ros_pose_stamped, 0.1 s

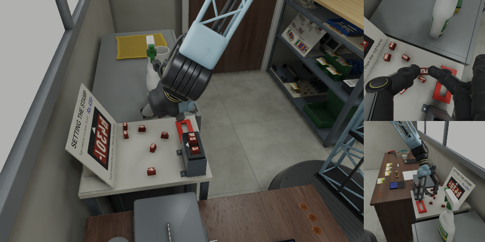R 751 -298 108, 1 -60 -80, -100 -5 2, 13, tips 0 -20 176, 30 102 174, 0 17 178, -30 100 175. Camera 931 253 598, -30 -67 -68, -91 41 -1
pose: {position: {x: 0.7509, y: -0.2975, z: 0.1075}, orientation: {x: 0.689, y: -0.652, z: 0.222, w: 0.227}}
gripper: {position: 0.0130}
thumb: {thumb_x: 0.0000, thumb_y: -0.0198, thumb_z: 0.1755}
index: {index_x: 0.0303, index_y: 0.1020, index_z: 0.1739}
middle: {middle_x: 0.0000, middle_y: 0.0165, middle_z: 0.1781}
ring: {ring_x: -0.0303, ring_y: 0.0998, ring_z: 0.1746}

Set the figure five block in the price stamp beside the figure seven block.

pose: {position: {x: 0.7516, y: -0.2928, z: 0.1158}, orientation: {x: 0.655, y: -0.685, z: 0.208, w: 0.242}}
gripper: {position: 0.0000}
thumb: {thumb_x: 0.0000, thumb_y: -0.0125, thumb_z: 0.1731}
index: {index_x: 0.0303, index_y: 0.1086, index_z: 0.1701}
middle: {middle_x: 0.0000, middle_y: 0.0047, middle_z: 0.1738}
ring: {ring_x: -0.0303, ring_y: 0.0995, ring_z: 0.1748}
